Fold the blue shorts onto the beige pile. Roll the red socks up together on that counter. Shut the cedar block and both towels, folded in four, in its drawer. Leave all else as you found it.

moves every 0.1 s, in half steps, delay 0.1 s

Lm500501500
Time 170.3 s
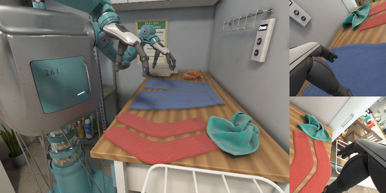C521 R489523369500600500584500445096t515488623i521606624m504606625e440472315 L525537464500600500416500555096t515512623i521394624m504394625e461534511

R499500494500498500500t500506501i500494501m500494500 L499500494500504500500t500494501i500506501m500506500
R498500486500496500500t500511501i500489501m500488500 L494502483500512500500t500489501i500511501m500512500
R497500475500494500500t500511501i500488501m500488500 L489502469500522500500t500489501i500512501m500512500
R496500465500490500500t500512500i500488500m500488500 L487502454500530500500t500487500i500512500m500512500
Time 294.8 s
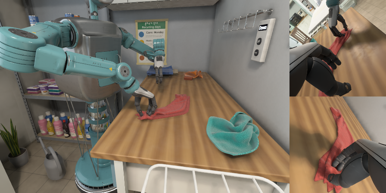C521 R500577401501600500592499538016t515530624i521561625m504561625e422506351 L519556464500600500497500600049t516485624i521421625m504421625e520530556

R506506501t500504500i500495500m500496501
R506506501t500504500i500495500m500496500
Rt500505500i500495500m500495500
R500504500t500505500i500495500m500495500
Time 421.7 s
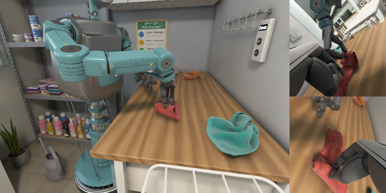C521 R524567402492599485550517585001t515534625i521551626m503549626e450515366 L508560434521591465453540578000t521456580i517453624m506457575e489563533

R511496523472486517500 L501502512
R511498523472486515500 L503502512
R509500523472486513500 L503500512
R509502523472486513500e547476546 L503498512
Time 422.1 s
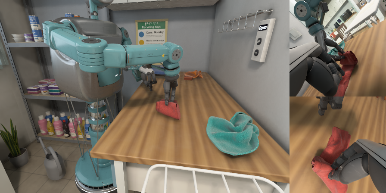C521 R526567407484592464538539584001t515534625i521551625m503549626e462510375 L508561437521591465453540578000t521456580i517453624m506457575e489563536

R509504525471486511500 L502500514
R509506525471486511500 L504500515
R507510527471486511500 L502500514
R507510527473488509500 L502500514
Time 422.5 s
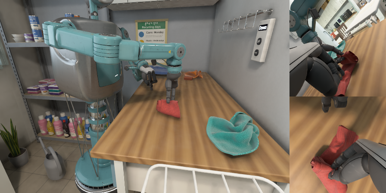C521 R528568412482579441524561575001t515534625i521551625m503549626e471507386 L509560440521591465453541578000t521456580i517453624m506457575e489563539

R505510523477490507500 L502500514
R504508517483492506500 L503500510
R503504508492496503500
hold
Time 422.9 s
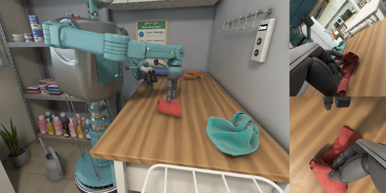C521 R528569414482572433518569570001t515534625i521551625m503549626e475507395 L509560442521591465453540578000t521456580i517453624m506457575e489563541

hold
hold
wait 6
R500502504498498502500 L500500502
R501502510496496502500 L501500506500498500500
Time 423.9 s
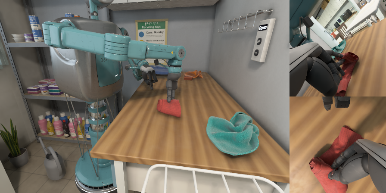C521 R528569414482572433519569569001t515534625i521551625m503549626e475507395 L509560442521591465453540578000t521456580i517453624m506457575e489563541

R502504514494494501500 L501500510
R504506517492494501500 L501500510
R504508517492494501500 L501502510
R504510517496492502500 L503500510
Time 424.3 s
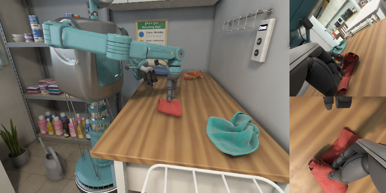C521 R529570417484568429515573567001t515534625i521551625m503549626e477507400 L509560444521591466452540578000t521456580i517453624m506457575e489562543

R502512514500492500500 L503500508
R503512512502494500500 L501500506
R503510508504496498500 L501500506
R503508506
